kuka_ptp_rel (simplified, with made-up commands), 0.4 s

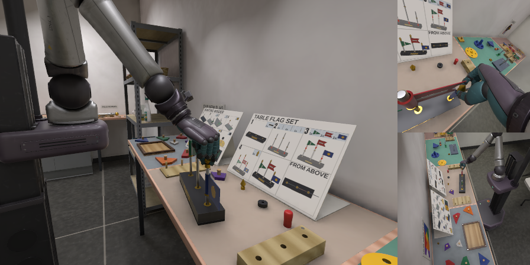R joints 94 36 45 125 -131 20 129, 349 -348 170, 18 6 -98, 47 -88 3, 3, tips 16 33 124, 17 56 125, 7 45 63, -10 43 56, -22 42 51. Torso joints 801. Base. Camera 25 -757 353, 57 80 -19, 81 -58 0

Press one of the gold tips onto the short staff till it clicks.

PTP_REL {A1 0.26, A2 1.55, A3 0.32, A4 0.03, A5 -1.56, A6 1.29, A7 0.63}
GRIP(0.0)
